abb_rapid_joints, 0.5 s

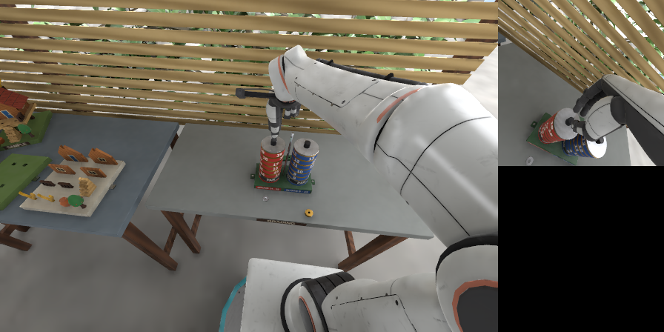R joints -19 -10 115 -32 48 17, 555 142 291, 1 -3 -100, 100 1 1, 17, tips 21 44 176, 34 82 178, 9 84 178, -15 61 80, -31 59 72. Torso joints 475. Base. Camera 17 166 736, 63 8 -77, 12 -99 0
MoveAbsJ [-19.4,-10.4,115.5,-32.0,47.9,16.8], vmax, fine, tool0;
g_MoveTo 17.4;
Set_thumb [21.2,44.2,176.4];
Set_index [33.7,81.7,177.7];
Set_middle [8.9,84.1,178.2];
Set_ring [-14.6,61.1,79.8];
Set_little [-31.3,59.2,72.5];
Set_torso [475.0];
Set_base [0.0,0.0,0.0];

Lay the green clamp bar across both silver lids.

MoveAbsJ [-19.4,-11.1,109.8,-32.0,55.3,11.6], vmax, fine, tool0;
g_MoveTo 34.6;
Set_thumb [21.2,38.6,176.4];
Set_index [33.6,93.6,177.7];
Set_middle [8.9,94.5,178.1];
Set_ring [-14.0,56.1,91.0];
Set_little [-30.7,57.1,81.9];
